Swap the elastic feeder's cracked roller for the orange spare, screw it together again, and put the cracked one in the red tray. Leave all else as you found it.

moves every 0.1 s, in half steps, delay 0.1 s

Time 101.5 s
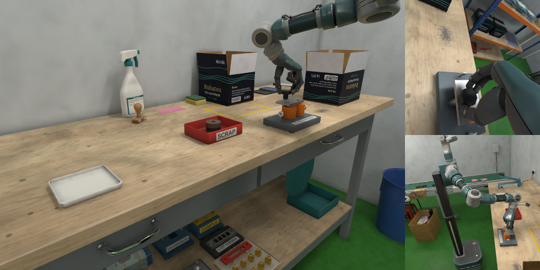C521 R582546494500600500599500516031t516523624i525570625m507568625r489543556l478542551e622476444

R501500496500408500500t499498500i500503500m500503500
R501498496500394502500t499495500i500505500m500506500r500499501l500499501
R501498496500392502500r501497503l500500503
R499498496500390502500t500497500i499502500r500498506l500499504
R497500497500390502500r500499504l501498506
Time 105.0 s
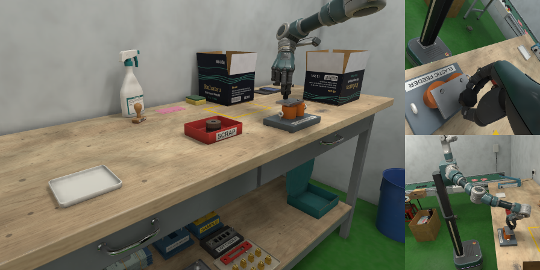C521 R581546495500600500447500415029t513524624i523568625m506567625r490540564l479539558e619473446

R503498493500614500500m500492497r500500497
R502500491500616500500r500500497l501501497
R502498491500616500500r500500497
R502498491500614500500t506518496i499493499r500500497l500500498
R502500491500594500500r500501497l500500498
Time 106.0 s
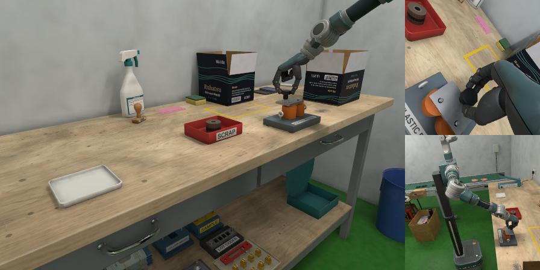C521 R582546495500600500414500551028t514526624i524569625m506568625r490541557l479540552e649450435

R500500490500538500500
R499500488500534498500
R499500488500534498500i498490498r500502499l500501499
R499500488500534498500
R499500488500534498500
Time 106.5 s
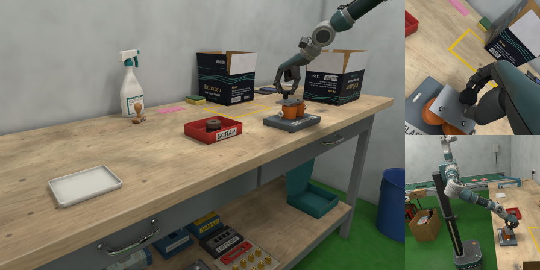C521 R582546495500600500435500576028t515526624i524569626m506568625r490543556l478542551e649448435

R499502488500536498500
R499502488498550498500
R497502488498566500500
R498502490500576500500
R498502490500590498500
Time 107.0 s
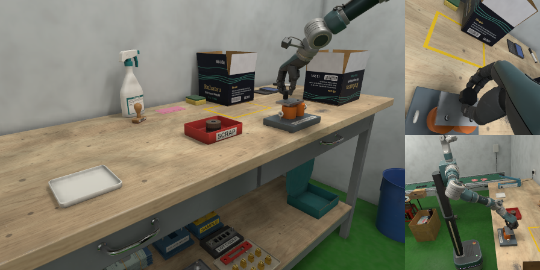C521 R582546495499600500480500598028t516526624i523570626m506568625r490543556l478542551e648452436

R498502492500604498500
R496502493500612498500t501515496i499488497e446572524
R497500495498614498500e430570528
R497500495498614498500
R497500495500614498500
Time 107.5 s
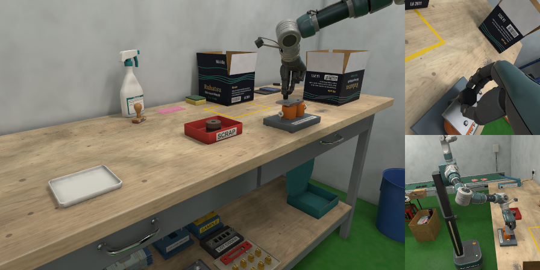C521 R582546495499600500572500570028t516525624i524568625m506567625r490543556l478542551e634469441

R499500496500614498500
R499498496498606498500
R499498494498566498500t501518495i498491497m500493497
R499500496500524498500
hold
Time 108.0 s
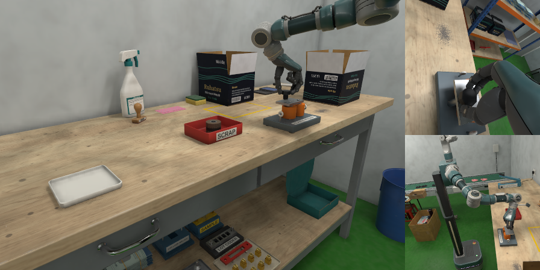C521 R582546495500600500600500506028t516525624i524568625m506566625r490543556l478542551e619479444

hold
Rt501513497i499493499m500494498
R499498496500496500500t500504499i500498499m500498499
R499498496500486500500t500499500i500501500m500501500
R501498496500472502500t500499500i500501500m500501500
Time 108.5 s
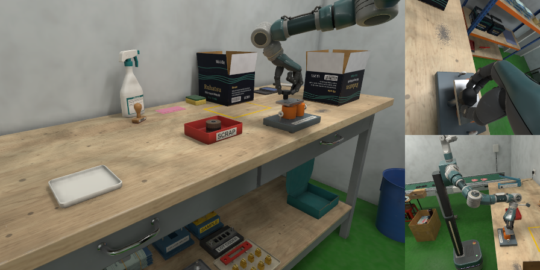C521 R582546494500600500599500510030t516524624i524570625m506568625r490543556l478542551e620479444

R501498496500440502500t500498500i500501500m500502500
R501500496500408502500t500498500i500502500m500502500
R501500496500392500500t499494500i500505500m500507500r500499501l500499501
R501498496500390502500t499496500i500505500r500499502l501497503
R499498496500392502500r500498506l501497505
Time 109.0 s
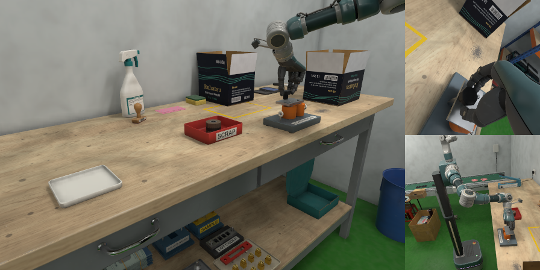C521 R582546495500600500562500578041t515519625i524575625m506574625r490542557l478541552e636468441

R501498496500392502500i500501500r500499504l501499506
R501498496500392502500i500499500r500497504l500500504
R502496498501394504500i500499500r500499505l500500503
R500496498501410504500
R502498498500428502500r500501503l501500502
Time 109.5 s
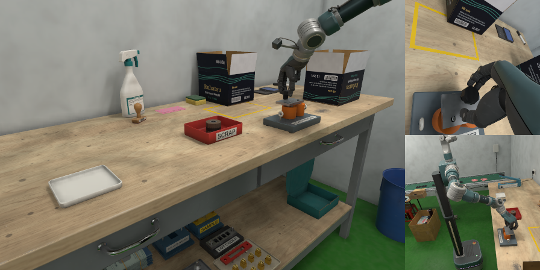C521 R582546494501600500472501596043t515518624i524575625m506576625r490540565l478539558e648452436

R502498498500438502500
R500498500500446502500
R500498498500456502500
R502498498500464502500
R502496498502466502500
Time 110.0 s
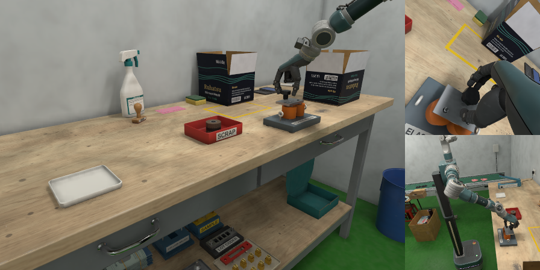C521 R582546494500600499432501573043t515518624i524575625m506576625r490540566l479539560e649449435

R501498496502466500500
R499498496500466500500
R497500495500464500500
R497498495500458500500
R497498495500452500500
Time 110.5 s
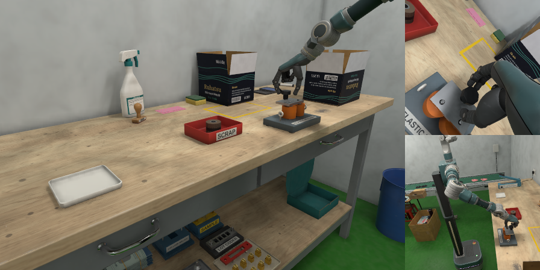C521 R582546495501600500412501547043t515518624i524575625m506576625r490540566l479539560e648451435

R497496497500450502500
R497498497500448502500
R497498497500432502500
R497498497502408502500e450562526
R498498498502394502500
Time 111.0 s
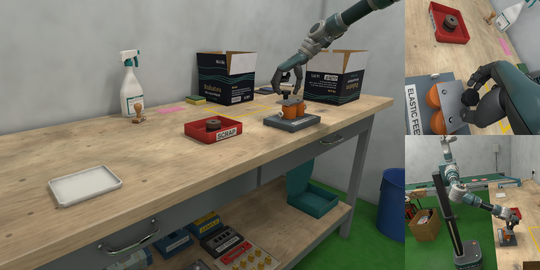C521 R582546494500600500401500489043t515518624i524575625m506576625r490540566l479539560e642460438

R498496498502390500500
R501498496500390498500
R501498496500388498500t500501500i500499500m500499500
R501498494502388498500t500507500i500494500m500493500
R501498494502392498500t500511500i500489500m500489500
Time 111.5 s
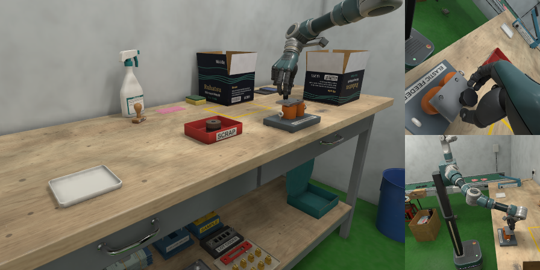C521 R581546495499600500456500410039t515520624i524573625m506574625r490540566l479539560e616474446

R503496495502422498500t500505500i500498500m500498500e420498516
R503496495500464498500t500508498i499499499m500499499r500500498l500500498
R503498495502522498500t500515496i499496498m500498498r500500497
R503500493502576498500i499494499m500495498l501500497
R504500491500606498500t501516496i499491498m500493498r500500497
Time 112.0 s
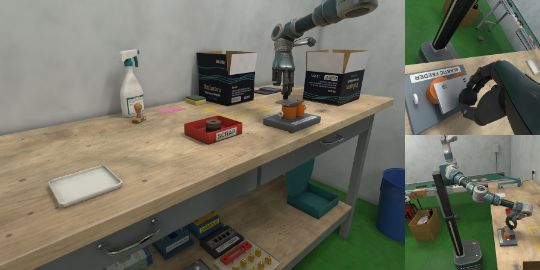C521 R581546495500600500466500406029t514525624i524569625m506569624r490540563l479539557e613473447

R504498491500614498500r500500497l501501498
R502498491500616500500t504516496r500500497l500500498e612462471
R502498491500616500500t506517496i499493499r500500497l500500498e606442468
R502500491498616500500l500500498e587432468
R502500491498614500500t507517496r500501497l500501498
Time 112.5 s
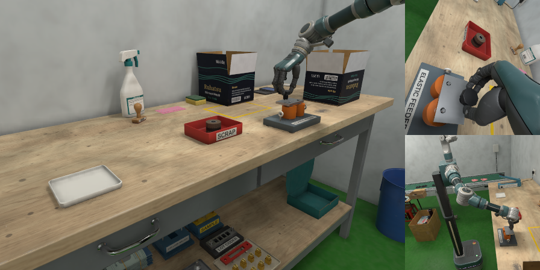C521 R581546495500600500402500481028t512525624i524568625m506568624r490540559l479540554e641462439

R502500491500596500500
R502500489500568500500
R502500489500550500500t506516496i499491498m500493498r499501499l500501498
R502502491500546498500
R502502489500546498500
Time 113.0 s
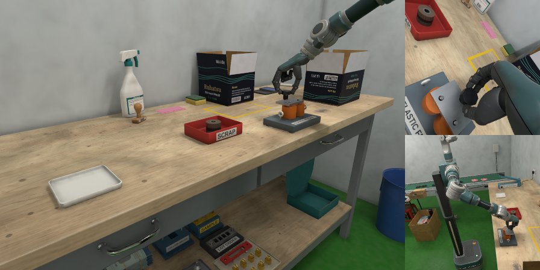C521 R582546495500600500410500543028t514526624i524569625m506569625r490542557l478541551e648451435

R500500490500542500500t506515496r500501499
R500500490500538500500
R500502490498534500500
R499502488498532498500
R497500488498534498500
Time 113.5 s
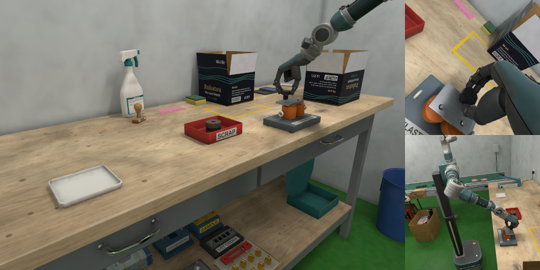C521 R582546495500600500429500571028t515527624i524570626m506569625r490542556l478541551e649449435

R497502488500534500500
R497502488500534500500
R499502488500548498500
R497502488498564498500
R498502490500574500500
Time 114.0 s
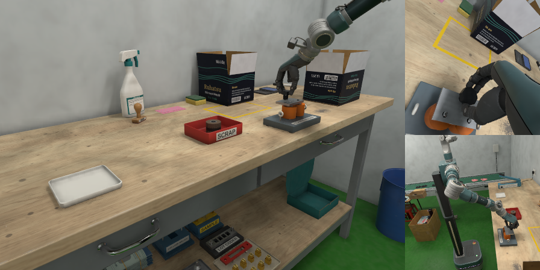C521 R582546495500600500464500593028t516527624i524570626m506569625r490542556l478541551e649450435

R498502490500588500500
R496502493500602498500
R497502495498610498500
R497500495500614498500
R497500495500614498500
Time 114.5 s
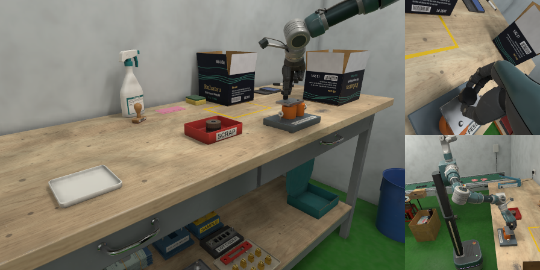C521 R582546495500600500552500585028t517526624i524570625m506568625r490542556l478541551e638466440

R499500496500614498500
R500500498500614500500t501515496r500501500
R500500498500612500500
R499500496500578498500
hold
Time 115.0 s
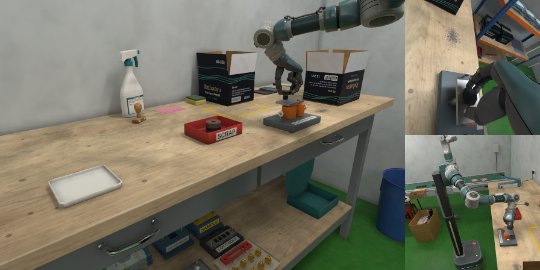C521 R581546494500600499600500508028t516526624i524569625m506568624r490543556l478541551e620481443

R501498496502506500500
hold
hold
Rt501514497i498492498m500495498
R502500498500496500500t501506499i499497499m500498499
R501500496500486500500t500499500i500501500m500501500
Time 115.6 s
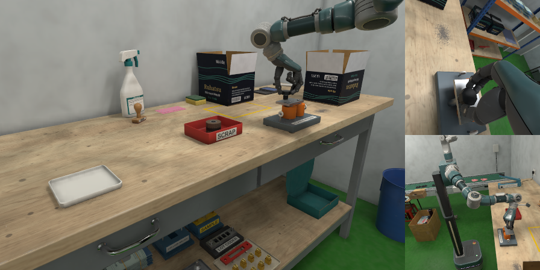C521 R581546495500600500600500507028t516525624i524569625m506567624r490543556l478541551e619481443

R501500496500470500500t500499500
R502500498500440502500t500499500i500502500m500502500e544470496
R502498498500410502500t499498500i500502500m500503500
R501498496500394502500t499496500i500504500m500505500
R501498494500390502500t499495500i500504500m500505501r500500503l501498503
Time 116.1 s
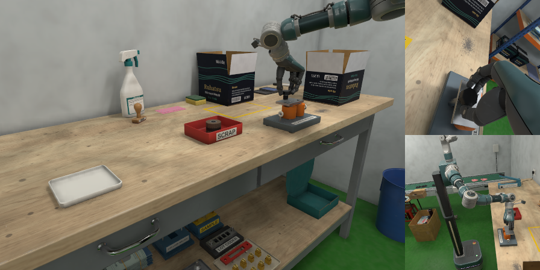C521 R582546495500600500577500564036t516521625i524573625m506572625r490543556l478541551e632473441

R501498496500390502500r500498506l500498505
R499498496500390502500t499498500r500499504l500499504
R499498496500392502500t499500500r500497504l500500502
R499496496500394502500r500498504l500500502
R502496498501410504500
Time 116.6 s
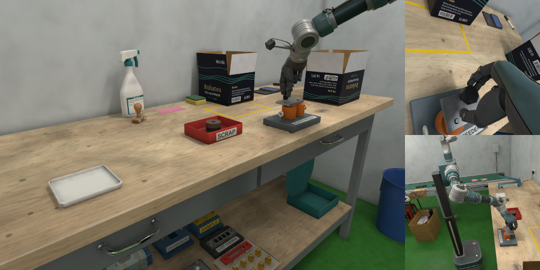C521 R581546494501600499488501599042t515518625i524576625m506575626r490540563l478540556e647454436

R502496498501428504500
R500498498500436502500r500501502l501500502
R500498498500444502500
R500498498500456502500
R502498498502466502500l500500501
